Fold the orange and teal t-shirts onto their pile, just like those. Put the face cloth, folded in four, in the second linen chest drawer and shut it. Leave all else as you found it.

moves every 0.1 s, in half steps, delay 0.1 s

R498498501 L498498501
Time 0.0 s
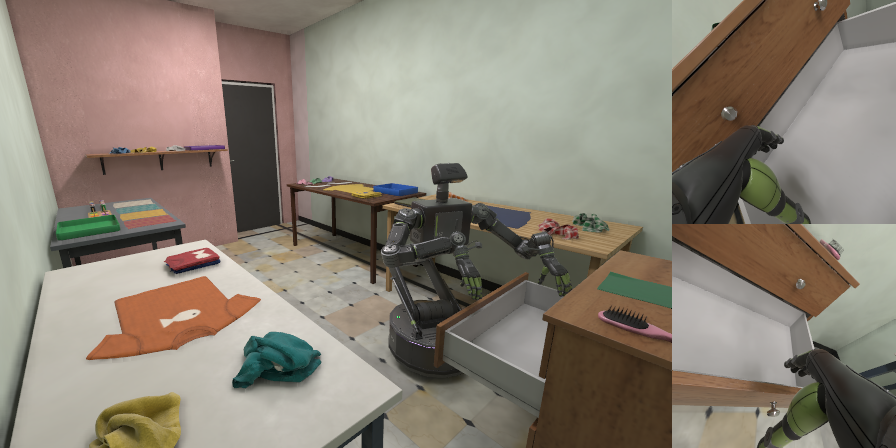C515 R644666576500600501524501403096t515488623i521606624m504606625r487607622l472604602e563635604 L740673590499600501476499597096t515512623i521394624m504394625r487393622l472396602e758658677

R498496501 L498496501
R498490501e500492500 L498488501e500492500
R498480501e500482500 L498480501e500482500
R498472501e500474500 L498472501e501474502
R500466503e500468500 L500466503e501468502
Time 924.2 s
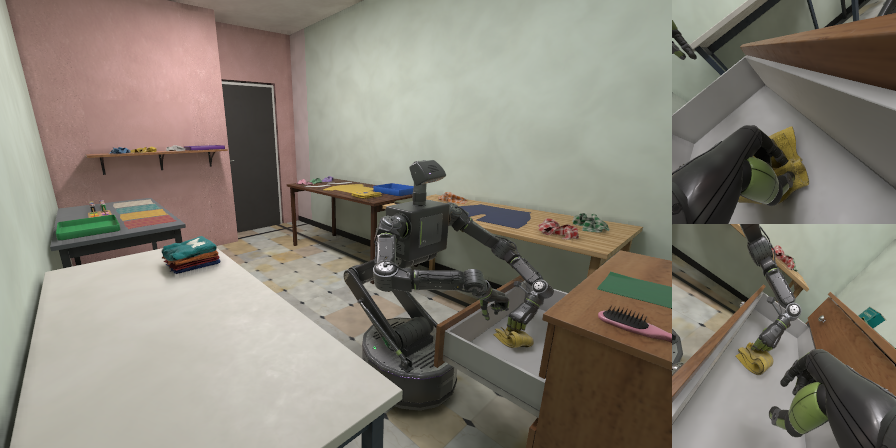C515 R645665525516598508587482546018t515523624i515570625m507543574r491541566l478539559e545625527 L694714571493599508589502546000t516462623i516440625m507455563r490457556l478458551e711645645

Li507535481
hold
hold
L501506504
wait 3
L501494502
L503482500
L504472499500500497500t504466482
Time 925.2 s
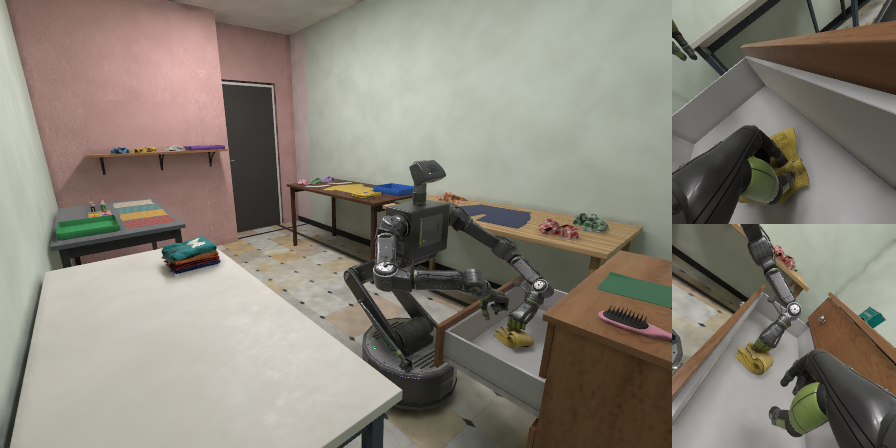C515 R645665525516598509587482546018t515523624i515570625m507543574r491541566l478539559e546625527 L694713571493599509589502546000t516462623i516440625m507455563r490457556l478458551e711645645

L505464496
L504460495
L502458496
L501458494
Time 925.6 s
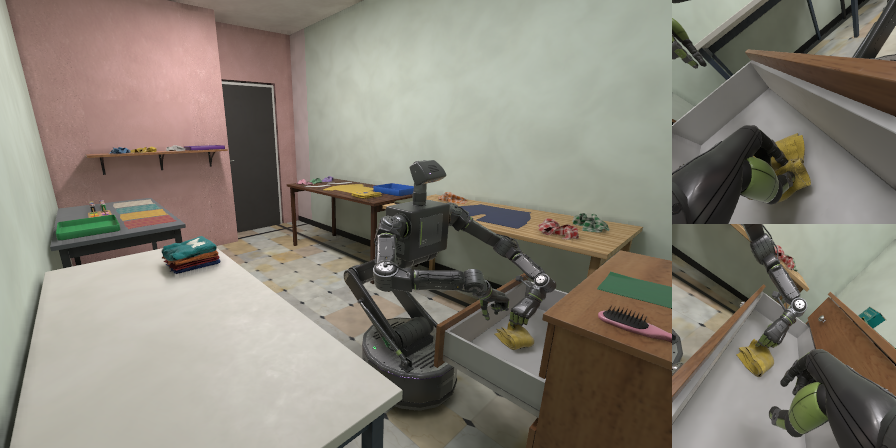C515 R645665525516598508587482546018t515523624i515570625m507543574r491541566l478539559e545625527 L695707570494599509589501546000t516461623i516440625m507455563r490457556l478458551e713642646

L504460495
L504466495
L503472498
L500484500
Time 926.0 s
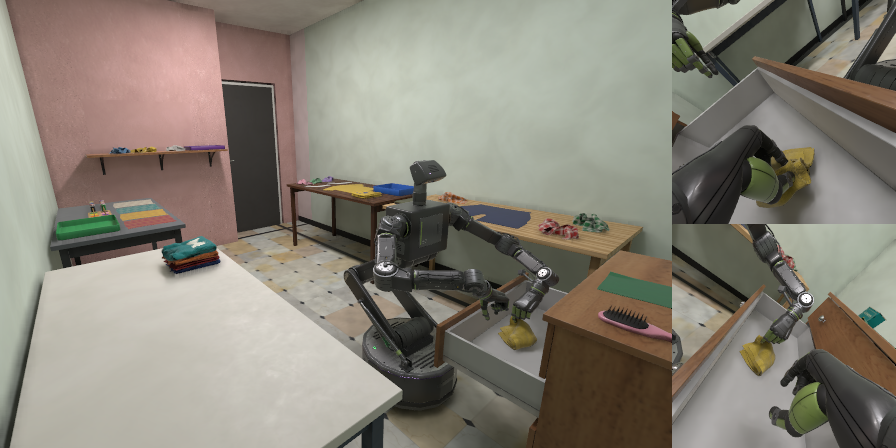C515 R645665525516598508587482546018t515523624i515570625m507543574r491541566l478539559e545625527 L696698569494599509589501546000t516461623i516440625m507455563r490457556l478458551e714639645

L500494500499502498500
hold
L498498501500500500500
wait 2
L502482496499498498500
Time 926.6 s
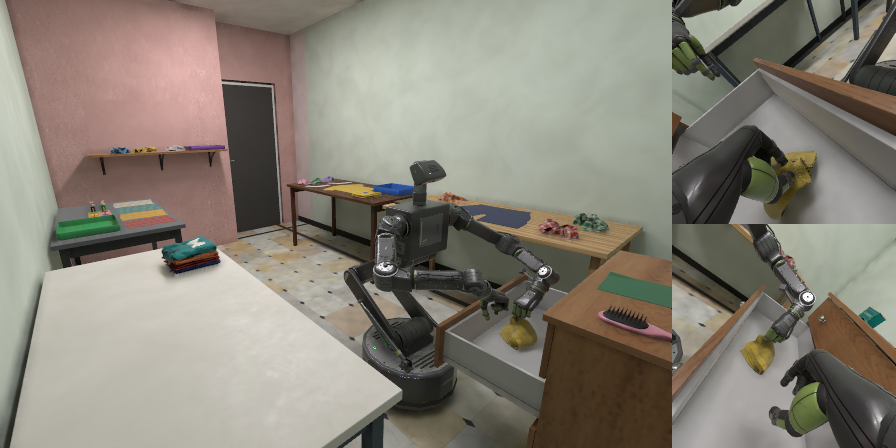C515 R645665525516598508587482546018t515523624i515570625m507543574r491541566l478539559e545625527 L696697569494599509589501546000t516461623i516440625m507455563r490457556l478458551e715638645

L505468489
L505458484499496498500
L504454482499494498500i507535481
L505450484497494500500e510474493
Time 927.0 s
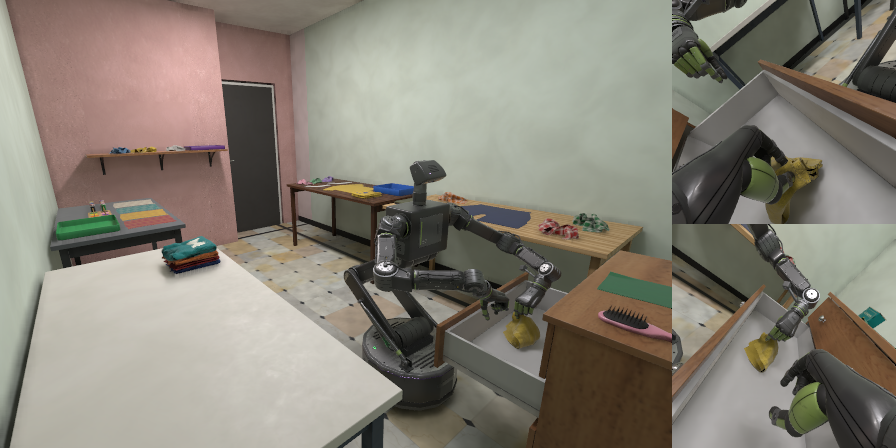C515 R645665525516598508587482546018t515523624i515570625m507543574r491541566l478539559e545625527 L697693567495600508588501547000t516461623i516440625m507455563r490457556l478458551e715636644

L507446482497494500500
L507444485498494497500i507536480
L504440485498494497500
L503440488496494498500t504465482
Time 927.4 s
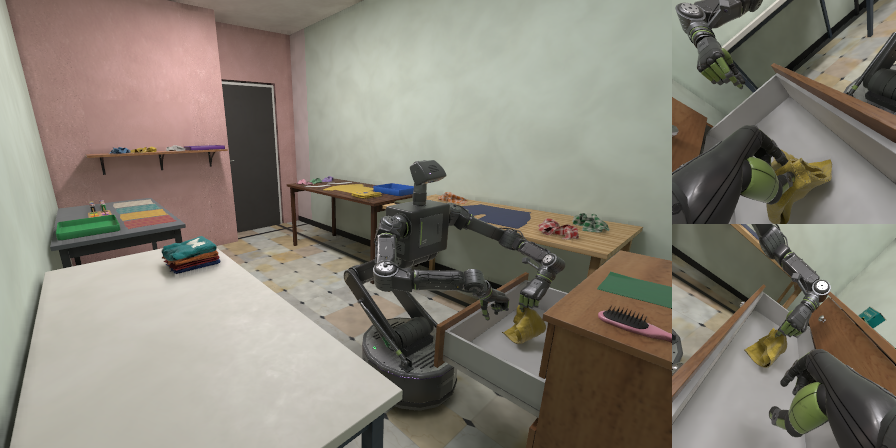C515 R645665525516598508587482546018t515523624i515570625m507543574r491541566l478539559e545625527 L698681562496600506586500551000t516462623i516441625m507455563r490457556l478458551e717631643

L503438490497494500500
L501438494499494498500
L499438496498494497500
L498440497496494498500
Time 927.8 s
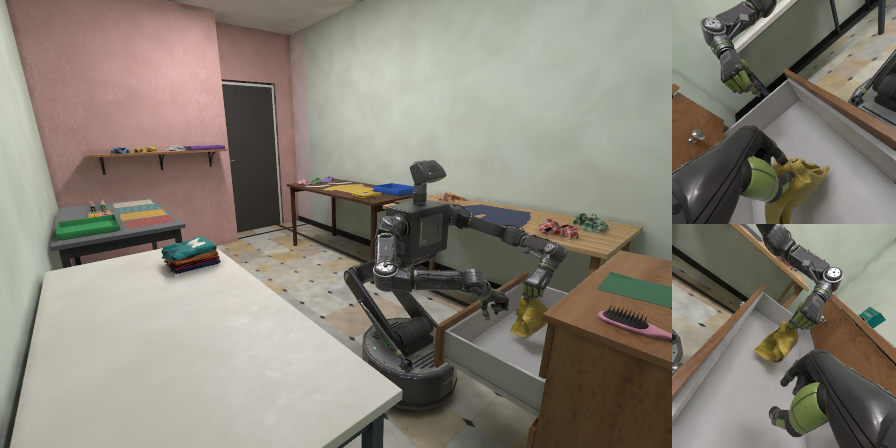C515 R645665525516598508587482546018t515523624i515570625m507543574r491541566l478539559e545625527 L699668560497600504584500555000t516461623i516440625m507455563r490457556l478458551e719626642

L499442498497494500500
L499444498499494498500t505465481
L497446500498496497500i507537479e506472498
L497450500496496498500e507470500
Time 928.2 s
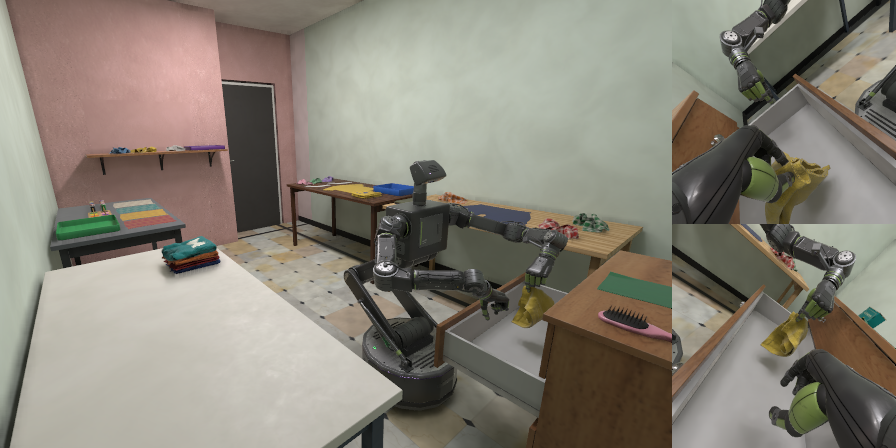C515 R645665525516598508587482546018t515523624i515570625m507543574r491541566l478539559e545625527 L699656559498600502581500559000t515461623i516440625m507455563r490457556l478458551e720622642

L497456500497496500500e504478499
L498460501499496498500
L500464500499496498500
L498480501
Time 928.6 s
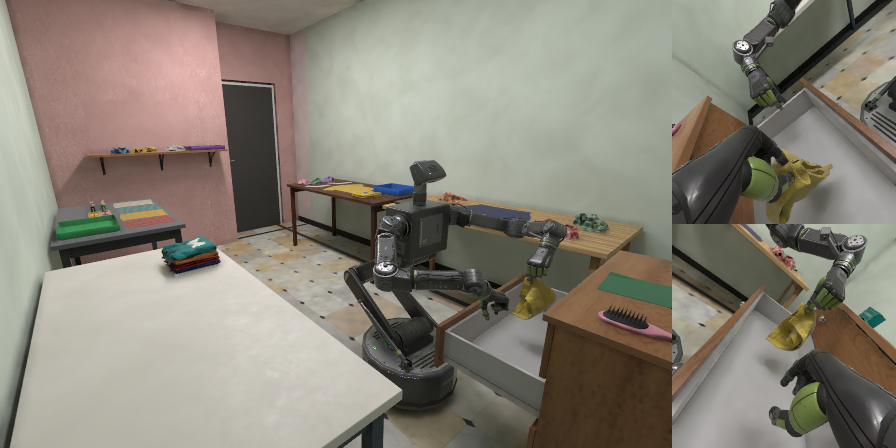C515 R645665525515598508587482546018t515523624i515570625m507543574r491541566l478539559e545625527 L698646558500600501579500561000t515461623i516440625m507455563r490457556l478458551e721616642

L498492501
hold
hold
hold
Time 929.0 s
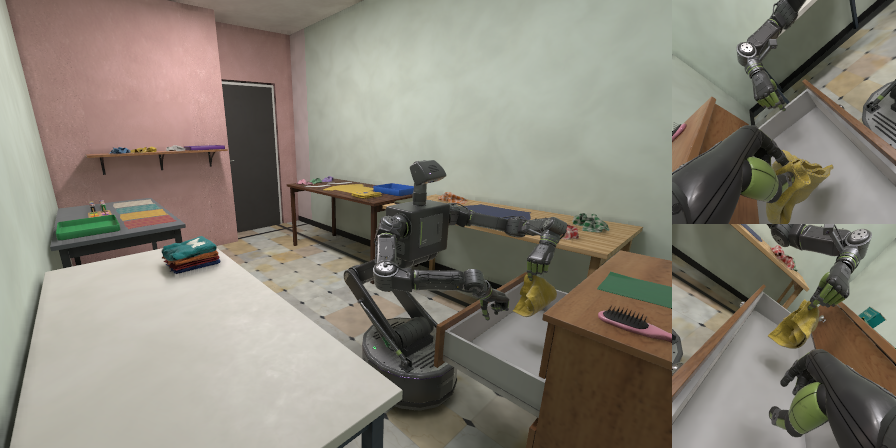C515 R645665525516598508587482546018t515523624i515570625m507543574r491541566l478539559e545625527 L698644558500600500579500562000t515461623i516440625m507455563r490457556l478458551e721615642

hold
hold
hold
hold
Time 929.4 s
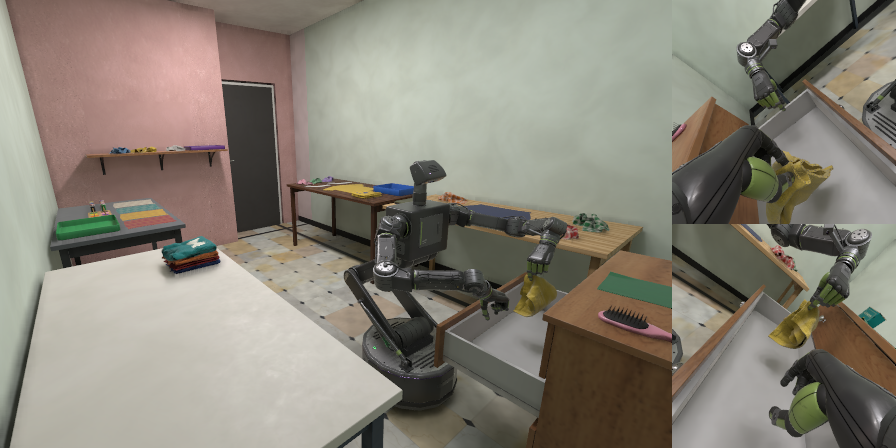C515 R645665525516598508587482546018t515523624i515570625m507543574r491541566l478539559e545625527 L698644558500600500579500562000t515461623i516440625m507455563r490457556l478458551e721615642

hold
hold
hold
hold
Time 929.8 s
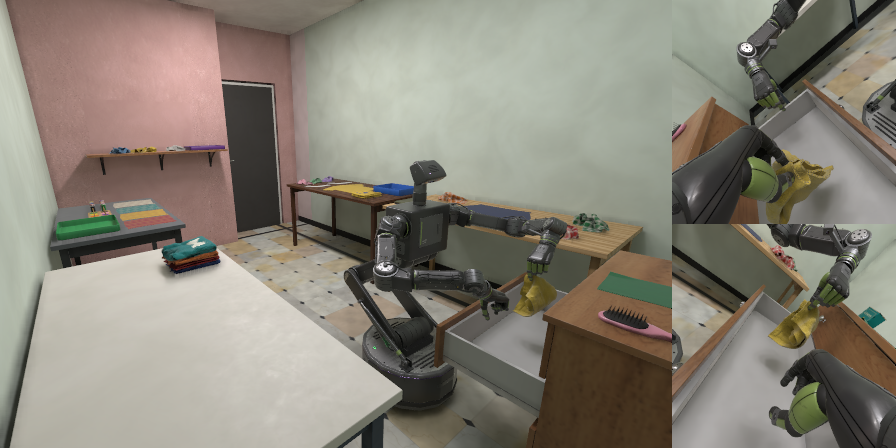C515 R645665525516598508587482546018t515523624i515570625m507543574r491541566l478539559e545625527 L698644558500600500579500562000t515461623i516440625m507455563r490457556l478458551e721615642

hold
hold
hold
hold
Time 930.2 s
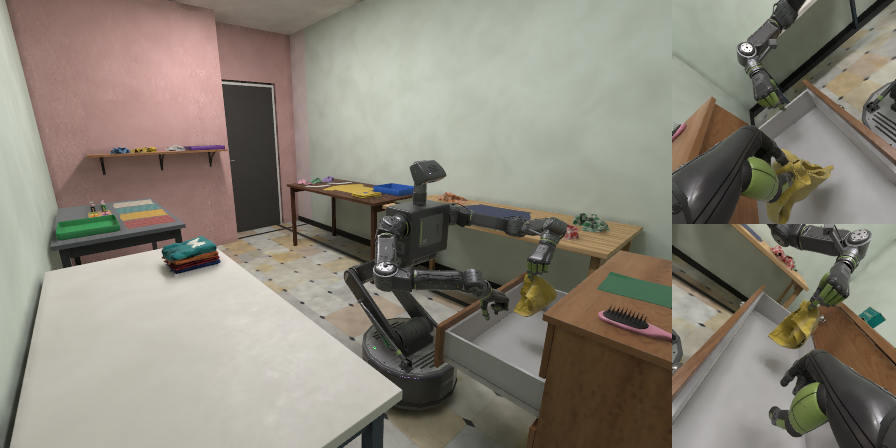C515 R645665525516598508587482546018t515523624i515570625m507543574r491541566l478539559e545625527 L698644558500600500579500562000t515461623i516440625m507455563r490457556l478458551e721615642

hold
hold
hold
hold
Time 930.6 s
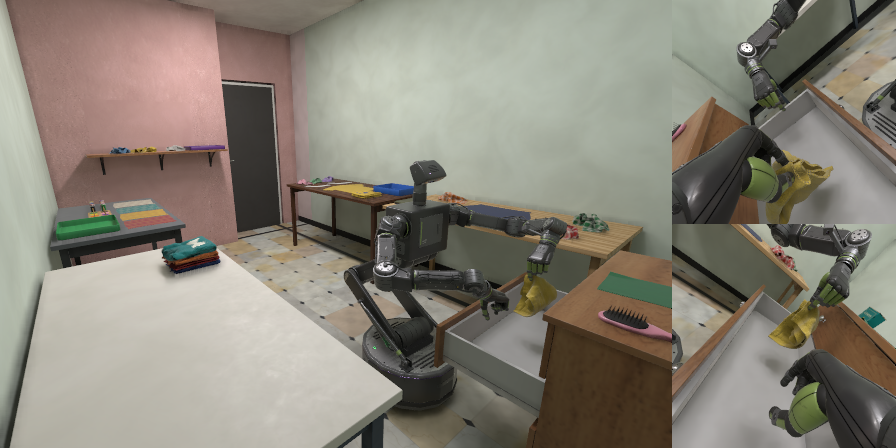C515 R645665525516598508587482546018t515523624i515570625m507543574r491541566l478539559e545625527 L698644558500600500579500562000t515461623i516440625m507455563r490457556l478458551e721615642

hold
hold
hold
hold
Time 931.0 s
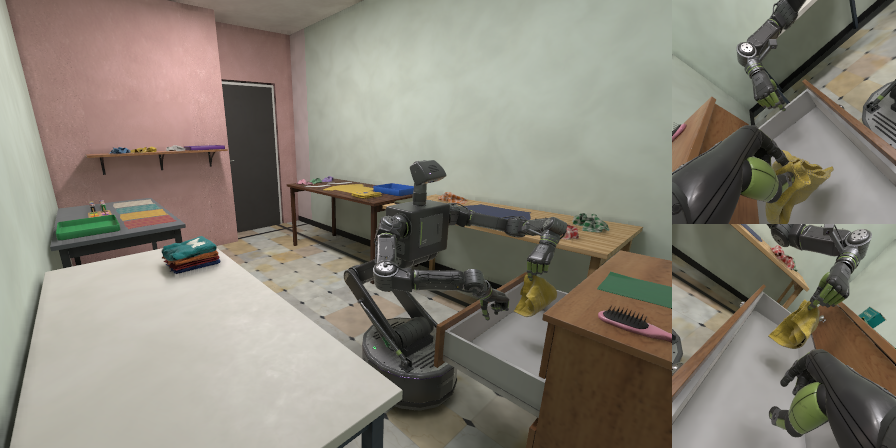C515 R645665525516598508587482546018t515523624i515570625m507543574r491541566l478539559e545625527 L698644558500600500579500562000t515461623i516440625m507455563r490457556l478458551e721615642

R505496504504506499500t500498500i500502500 L500492503500494500500
R510492507512512499500 L501488504500486500500
R513492511515514497500 L502486506499482498500
R514492509515516497500 L502484506499480498500
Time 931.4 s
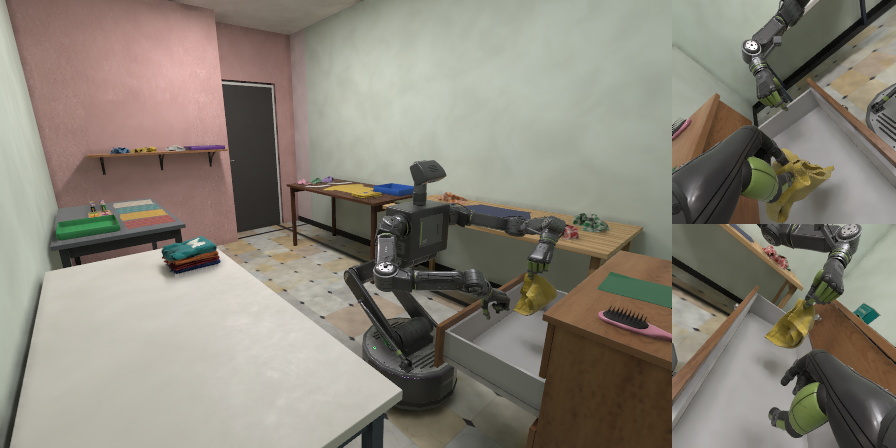C515 R646664526517598513589479540021t515522624i515572625m507543574r491541566l478539559e546625527 L699643559500600501574500567000t515461623i516440625m507455563r490457556l478458551e722615643

R514490509518516497500e500500500 L502484506500478500500
R515490511520518497500 L502484506498476501500
R517490510520520497500 L502482506498476501500
R518490511519520496500 L501480509500474500500
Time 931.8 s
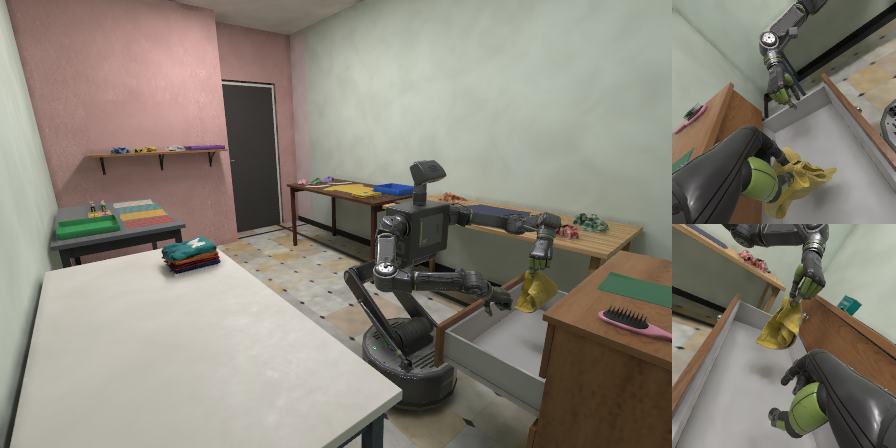C515 R650663528521595524593473525021t515522624i515572625m507543574r491541566l478539559e545626527 L699640560500600500562500578000t513461623i516441625m507455563r490457556l478458551e723614647

R519490513521520495500 L501480509500472500500
R518490514522522496500 L501480509500472500500t507465481
R519488513522524496500 L503480508499472498500
R519490513524524495500 L503480508499472498500
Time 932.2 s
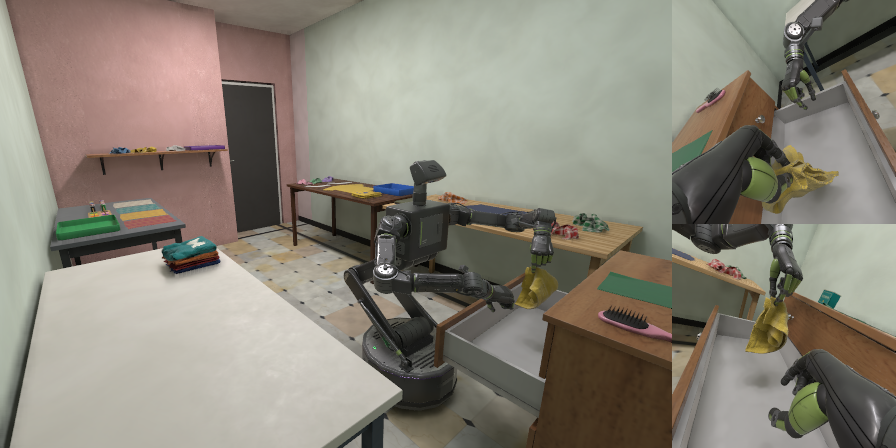C515 R655660531528590535595468505021t515522624i515572625m507543574r491541566l478539559e545628528 L700636561500600500545500589000t512461623i516441625m507455563r490457556l478458551e724612651

R521490515526524496500 L503478508500470500500
R521488515525524497500 L503478508500468500500
R522488516525524497500 L503478508500468500500
R522488516525524494500 L501478509500468500500e503482510
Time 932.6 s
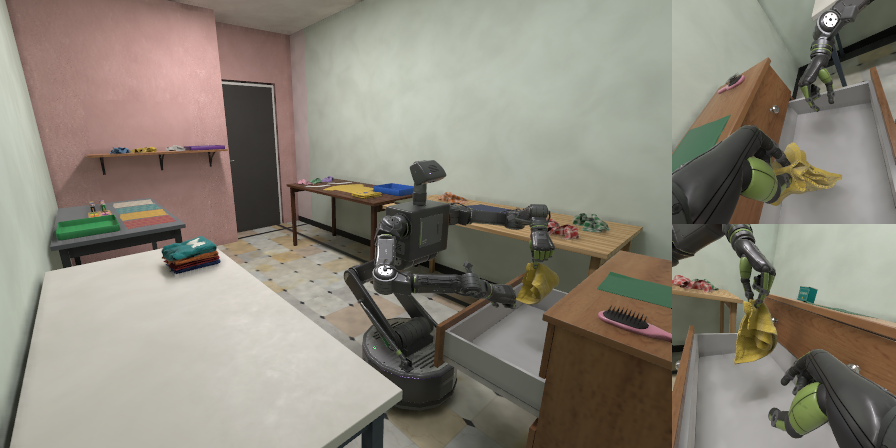C515 R660658535537581545593467482021t515522624i515572625m507543574r491541566l478539559e545629528 L701632562500600500523500597000t510461623i517442625m507455563r490457556l478458551e725609654

R521490515526526496500 L501476509500468500500e502478506
R521490515525526497500 L503476508500470500500
R522490516525526497500e504484492 L503478508500470500500
R522488516524526495500e507482492 L501478509499468498500
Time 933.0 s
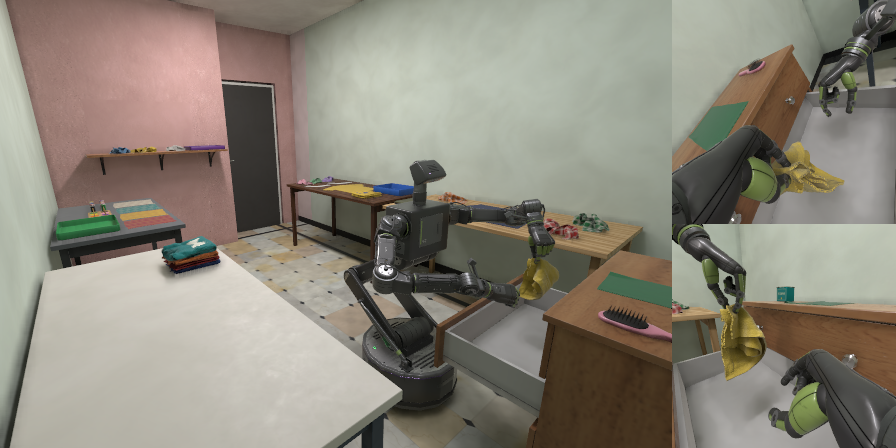C515 R665656538549571551586471459021t515522624i515572625m507543574r491541566l478539559e545628528 L702627564500600500500500600000t509461623i517442625m507455563r490457556l478458551e725606655

R521490515526524496500e509492496 L501478509499468498500
R520488517526522496500e508516504 L503478508500470500500
R520490517525522497500e508544514 L502480506500472500500
R519490516522524496500e509562523 L500480507500472500500t512465482
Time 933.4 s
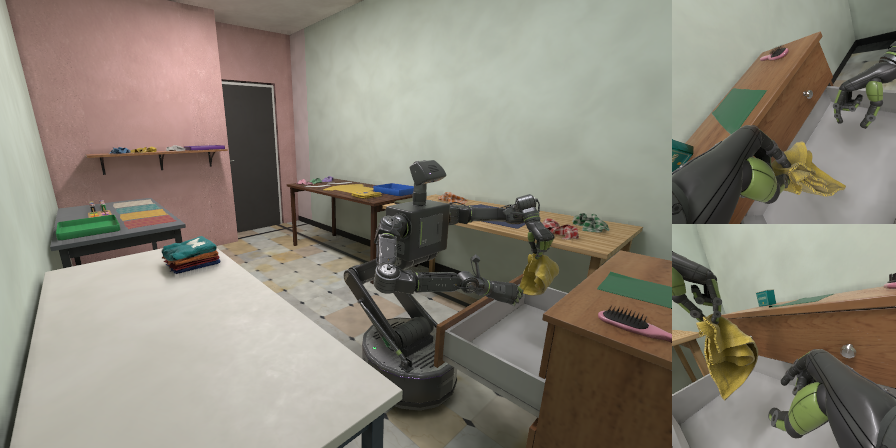C515 R670653542560559554577478440021t515522624i515572625m507543574r491541566l478539559e546628527 L703623565500600500477500597000t507460622i517443625m507455563r490457556l478458551e725603655

R517492513522524496500 L500480507500474500500
R517492513522522496500 L500480507500474500500
R517492513520520497500 L502482506500476500500i506534480
R517492513519520496500 L502482506500476500500
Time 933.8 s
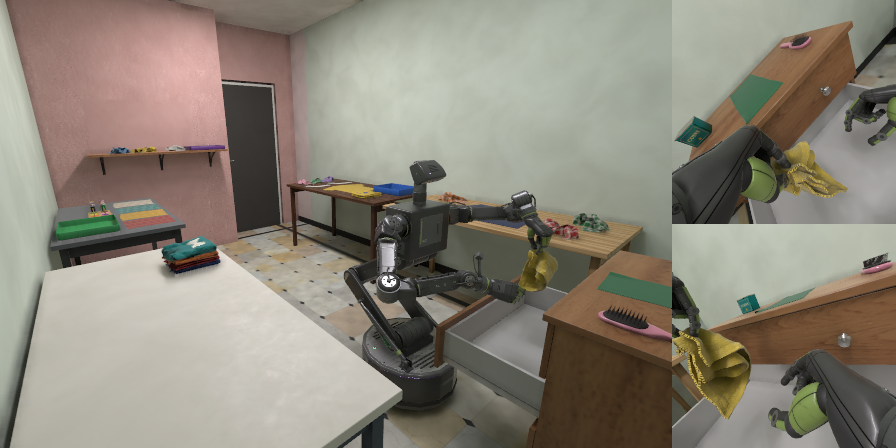C515 R675652545570549552565487425021t515522624i515572625m507543574r491541566l478539559e549641533 L703619567500600500458500591000t506460622i517444625m507455563r490457556l478458551e725600653

R514492512518518497500 L502484506500478500500
R512492513518516497500 L499484506502480499500i506534480
R513492511515516497500 L499484506500482500500t514465482
R511494509513514498500 L501486504500484500500
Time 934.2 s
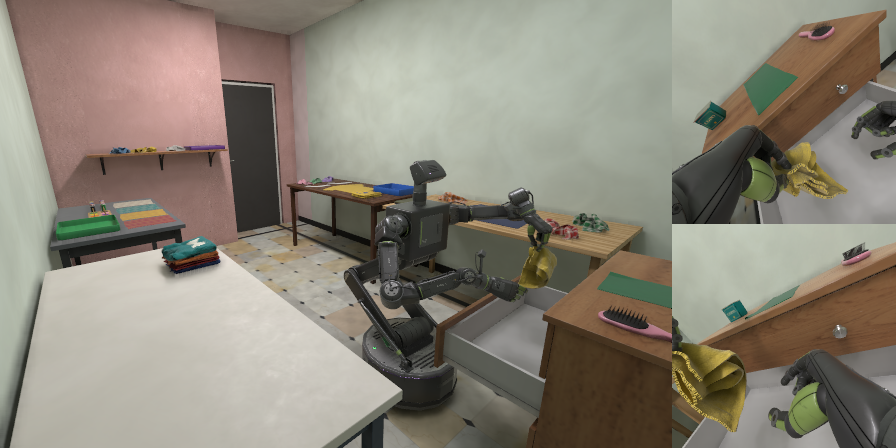C515 R678650547577541549555497416021t515522624i515572625m507543574r491541566l478540559e553651539 L704616568500600501444500583000t505460622i517445625m507455563r490457556l478458551e724597650

R506496505509508499500 L500492503499490498500
Lt514464482
R498498501 L498498501
hold
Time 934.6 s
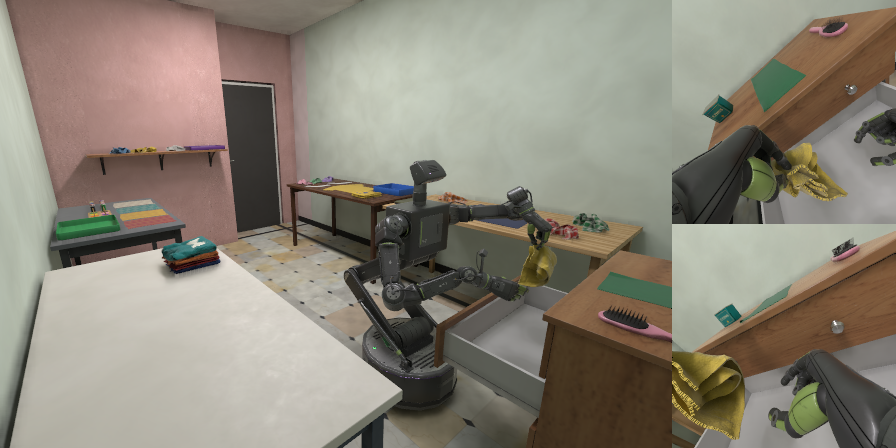C515 R680649547580537547550501413021t515522624i515572625m507543574r491541566l478540559e556655542 L704615568501600500438500579000t505460622i517446625m507455563r490457556l478458551e724596649

Lt515464481
hold
hold
R498498501
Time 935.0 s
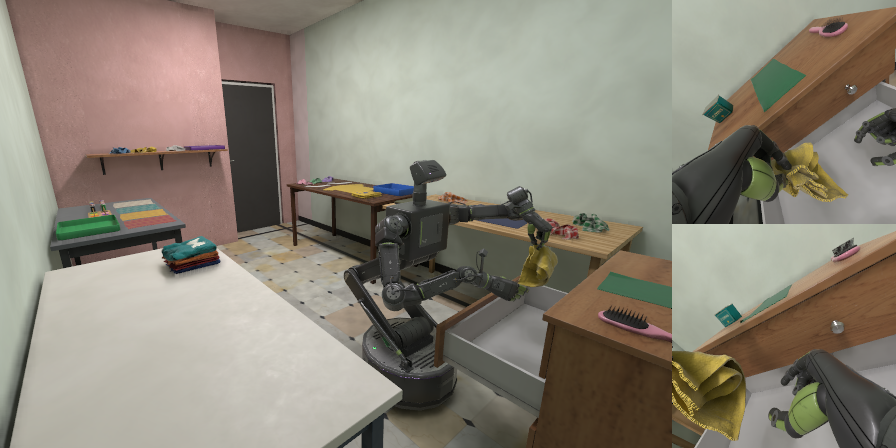C515 R680649547580537547550501414021t515522624i515572625m507543574r491541566l478539559e556655542 L704615568501600500439500579000t505459622i517446625m507455563r490457556l478458551e724596649

hold
hold
Re497484485
Re493464470
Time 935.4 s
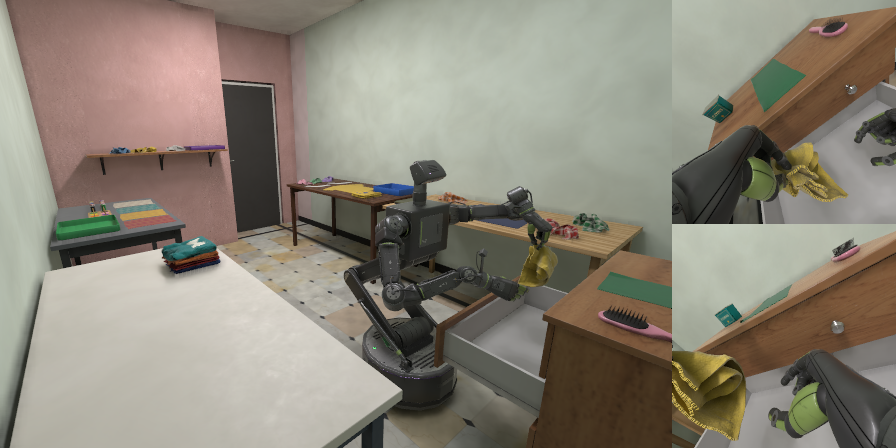C515 R680649547580537547550500414021t515522624i515572625m507543574r491541566l478540559e556655542 L704615568501600500439500579000t505459622i517446625m507455563r490457556l478458551e724596649

R498496501e493450463
Re494448465
Re496448468
Re499448471
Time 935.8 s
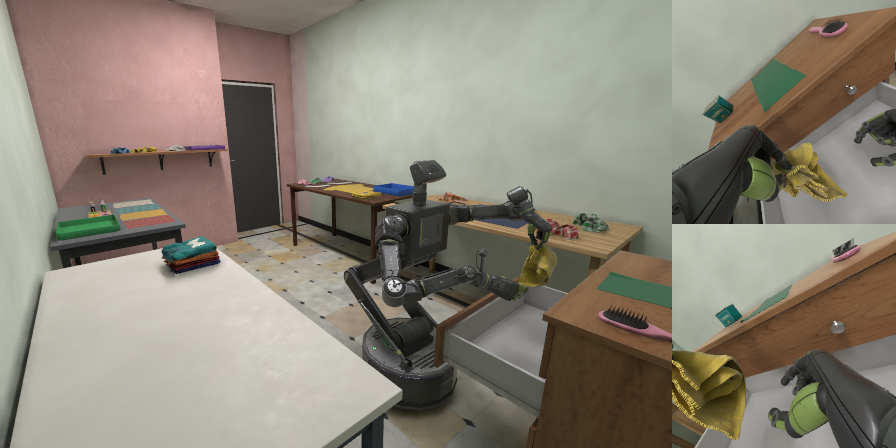C515 R680649548580537547550501414021t515522624i515572625m507543574r491541566l478539559e554646535 L704615568501600500439500579000t505459622i517446625m507455563r490457556l478458551e724596649

R496498505500504500500e500464480
R488498521499510498500e498502501
R480496537499516498500
R477494544499522498500
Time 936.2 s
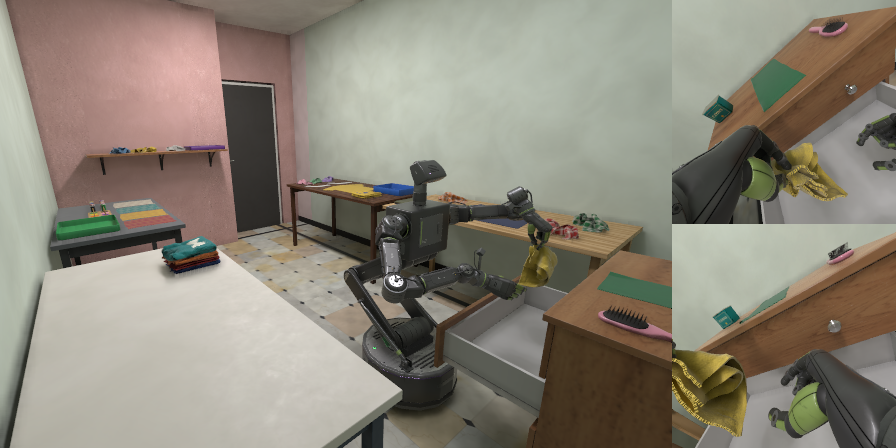C515 R678649550582537543546500411021t515522624i515572625m507543574r491541566l478539559e554640532 L704615568501600500439500579000t505459622i517446625m507455563r490457556l478458551e724596649

R479496545499524498500
R483496547500526497500
R487496547500528497500e540550538
R490496547500530497500e552548541
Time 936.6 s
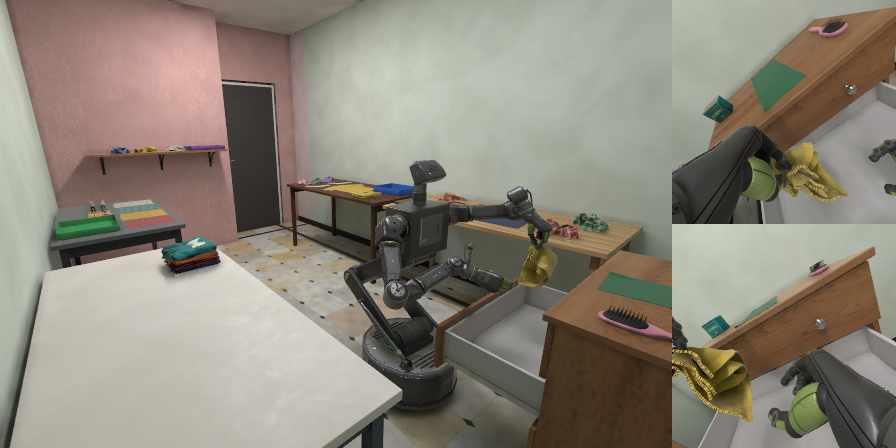C515 R674648559589536526529499404021t515522624i515572625m507543574r491541566l478539559e557651539 L704615568501600500439500579000t505459622i517446625m507455563r490457556l478458551e724596649

R493496542500532497500
R502496536500534497500
R510496530499534498500
R519498526499532498500
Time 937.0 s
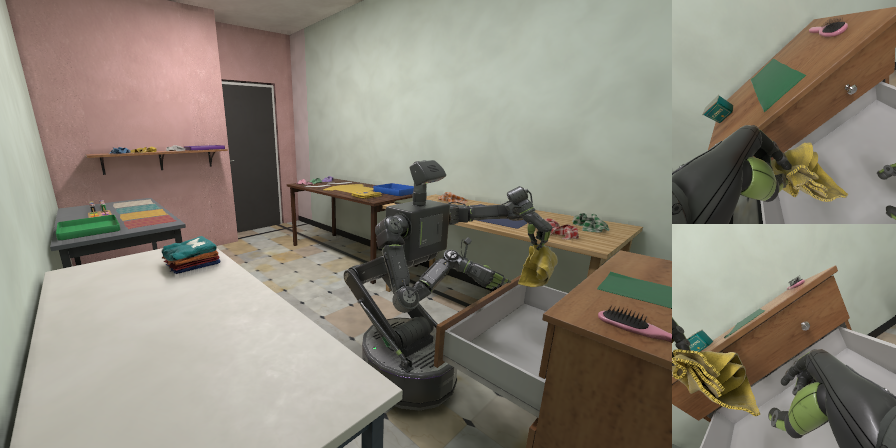C515 R674648567594534504505499400021t515522624i515572625m507543574r491541566l478539559e569662549 L704615568501600500439500579000t505459622i517446625m507455563r490457556l478458551e724596649

R527498523500532497500e576514553
R531498519500532497500
R535496517499530496500
R533498515499526496500e565496544
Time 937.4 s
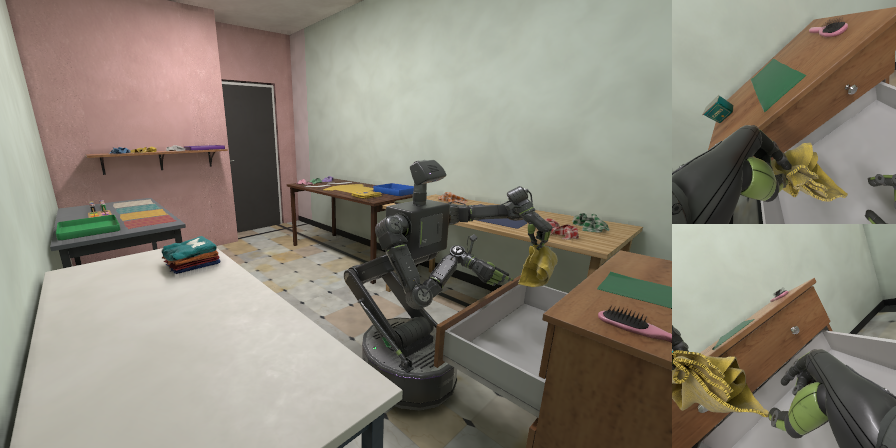C515 R680647570593533482481499402021t515522624i515572625m507543574r491541566l478539559e585665561 L704615568501600500439500579000t505459622i517446625m507455563r490457556l478458551e724596649

R530498510500520497500e557484523
R527500503e542474499
R526504496500502500500e528472484
R526506491e522470479
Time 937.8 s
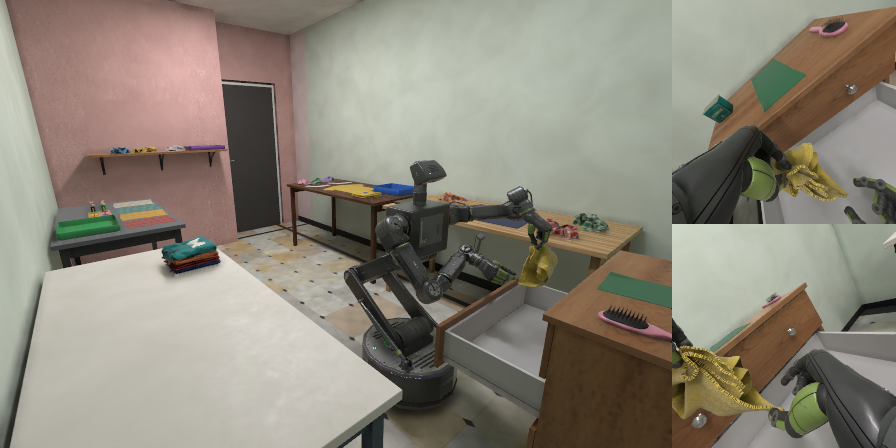C515 R687648571590531471469500405021t515522624i515572625m507543574r491541566l478539559e597663566 L704615568501600500439500579000t505459622i517446625m507455563r490457556l478458551e724596649

R525508489500500500500e519474481
R522508489e513484491
R517506490
hold
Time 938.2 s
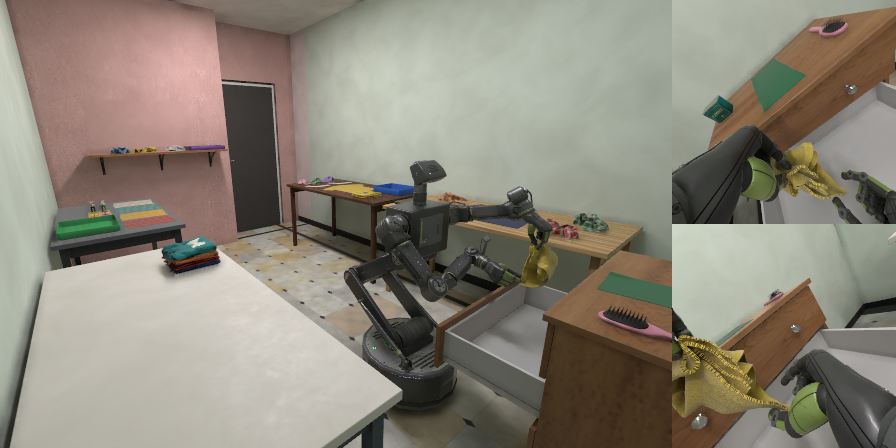C515 R693650569590531470469499405021t515522624i515572625m507543574r491541566l478539559e601658563 L704615568501600500439500579000t505459622i517446625m507455563r490457556l478458551e724596649

R499498498
R497498500
hold
hold
hold
